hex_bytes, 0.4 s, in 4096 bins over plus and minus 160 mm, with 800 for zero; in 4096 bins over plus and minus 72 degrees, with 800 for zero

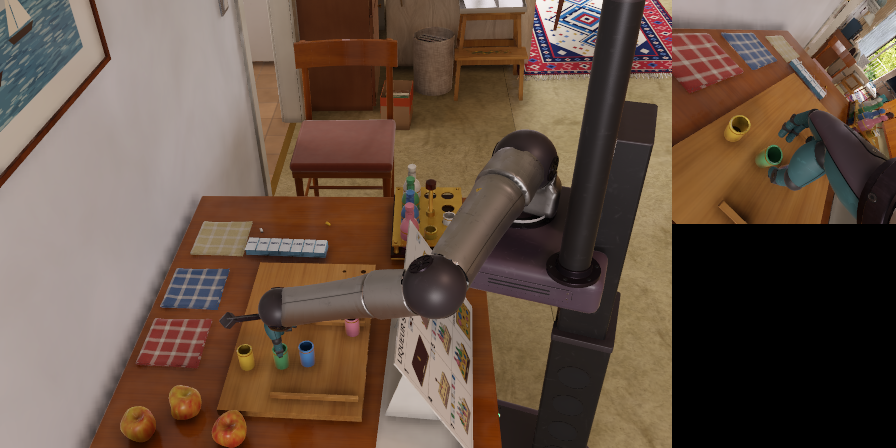R -201 1106 1034, 0 100 0, -15 0 99, 49, tips 15 14 124, 24 78 125, 6 79 125, -10 40 66, -22 39 60. Base. Camera 1200, -4 61 79, 100 7 0

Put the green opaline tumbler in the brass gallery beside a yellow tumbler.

7F88088058008008007DD800800800800800800800800800800800800800800800800800800
